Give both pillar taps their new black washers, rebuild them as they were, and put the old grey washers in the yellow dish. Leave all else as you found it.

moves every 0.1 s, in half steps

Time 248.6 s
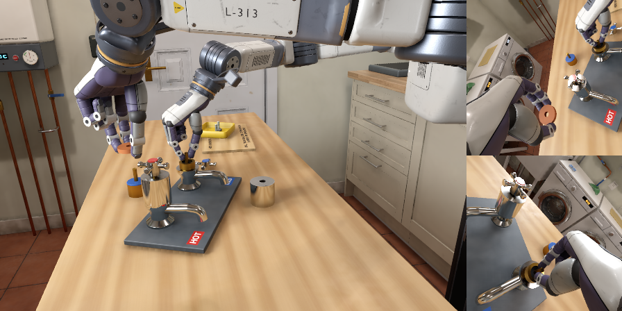C520 R470567440500600500411500455001t515534624i516555625m506545563r490543556l478541551e545519515 L461539374500600500566500425027t514476624i524434625m506434625r490457556l478458551e555499345

R500476500t500495500i499505500 L505476529500492500500
R501454504500502500500t500483500i498520500m500498503r500499502l500499502 L509484561500484500500
R505440526t500483500i499521500m500499503r500498506l500498505e496466528 L514502598500474500500
R510442556500500500500t500488500m500499507r500500505l500499504e498464560 L518520619500470500500
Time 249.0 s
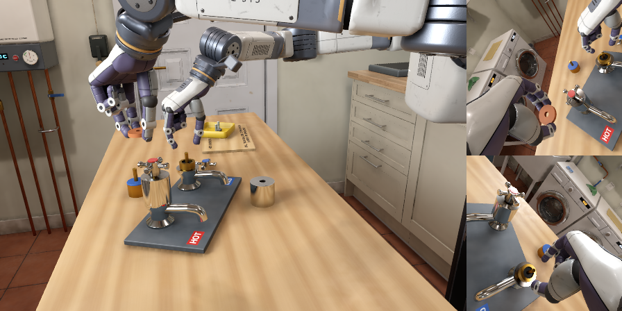C520 R470559442500600500410500455026t515518624i515574625m506544566r490541560l478540555e544516517 L463537387500600500575500434027t514476624i524434625m506434625r490457556l478458551e556497344

R513450593500496500500m500500506r500499503e503470596 L520534633500466500500
R518454619499494498500m500500506r500500502l500500502e511476620 L520542638500466500500
R520456633499494498500m500500504r500500502 L518546637500464500500e469482536
R522458634m500500503r500500502 L519548634500464500500e461476547
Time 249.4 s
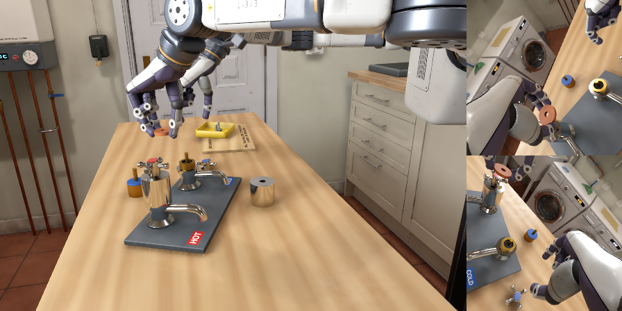C520 R474550464500600500412500453030t515515624i515577625m506544573r490541563l478540557e547510538 L466545413500600499588499452027t514476624i524434625m506434625r490457556l478458551e553495348

R523462633500496500500r500500502l501500502 L521552630501464502500t502490498m500504499e452472562
R523466633502494499500r500500502 L519558624503466500500
R522466634502494499500r500500502 L515562609503468500500
R519470631500494497500r500499501l500500501 L513562586502472499500
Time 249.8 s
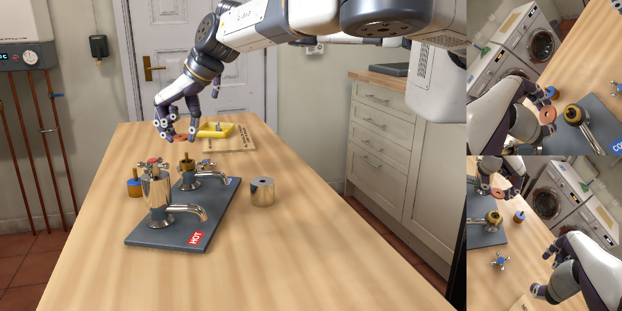C520 R478543490500600500414500450030t515515624i515577625m506544574r490541566l479540559e555509559 L470556435500600500596500472027t515476624i524434625m506434625r490457556l478458551e543491361

R518476612499496498500l500499501 L508554550500482500500
R514480585 L503538520
R509488546 L500520500
hold
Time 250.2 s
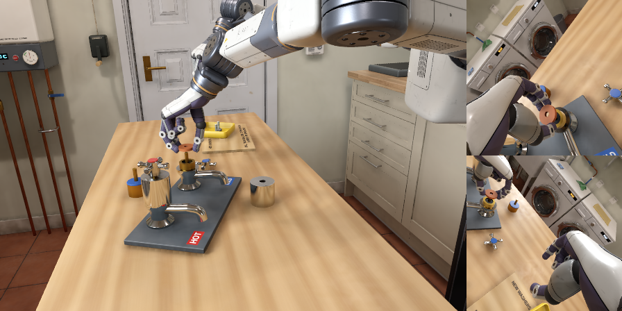C520 R481540505500600500414500448030t515515624i515577625m506544574r490540566l478539560e562509570 L471563440500600500597500478027t515476624i524434625m506434625r490457556l478458551e539494366

R500500500
hold
L500500500
hold
